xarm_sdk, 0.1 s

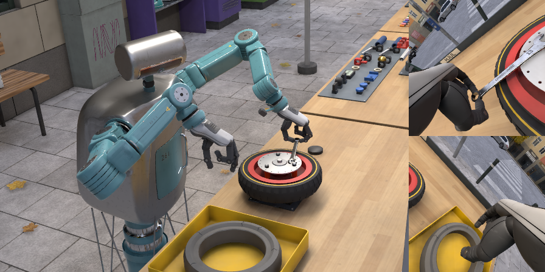R 447 -259 271, 0 0 -100, 100 -1 0, 32, tips 16 15 124, 15 79 126, 6 44 74. L 529 223 111, 1 0 -100, -99 -17 0, 6, tips 18 -32 106, 18 -61 108, 6 -45 63. Base. Camera 980 -1490 1020, -38 81 -44, 92 39 -8
right.set_servo_cartesian([447.2, -258.9, 271.4, 179.8, 0.0, 89.5])
right.set_gripper_position(280)
right.move_thumb(15.7, 14.7, 124.5)
right.move_index(15.3, 78.9, 125.7)
right.move_middle(6.1, 43.6, 74.2)
left.set_servo_cartesian([528.8, 223.4, 111.1, -179.7, -0.1, -80.1])
left.set_gripper_position(52)
left.move_thumb(17.8, -31.8, 106.5)
left.move_index(18.0, -60.5, 108.0)
left.move_middle(6.4, -44.7, 62.6)
base.move(0.0, 0.0, 0.0)

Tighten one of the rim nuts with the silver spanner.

right.set_servo_cartesian([447.5, -258.9, 271.4, 179.9, 0.0, 89.5])
right.set_gripper_position(278)
right.move_thumb(15.8, 14.9, 124.0)
right.move_middle(6.1, 43.6, 73.6)
left.set_servo_cartesian([530.7, 218.0, 111.1, -180.1, 0.3, -79.7])
left.set_gripper_position(0)
left.move_thumb(17.8, -35.7, 103.8)
left.move_index(19.1, -54.4, 105.3)
left.move_middle(6.5, -44.8, 62.6)
base.move(0.2, 0.2, 0.0)
